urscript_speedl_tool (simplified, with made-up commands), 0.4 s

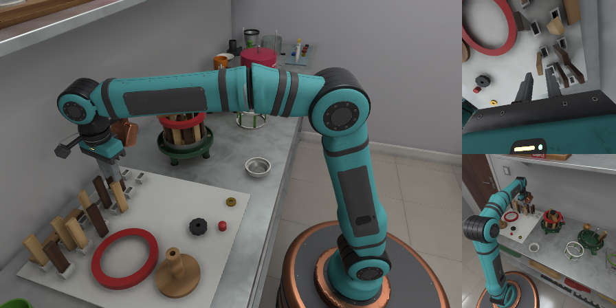R -335 525 575, 0 100 0, -88 0 48, 25. Base. Camera 1499, -1 62 78, 100 2 0

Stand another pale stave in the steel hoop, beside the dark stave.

speedl(in_tool([0.003, 0.004, 0.064, 0.00, 0.00, 0.09]), a=5)
rq_move(196)
set_base([0.000, 0.000, 0.000])
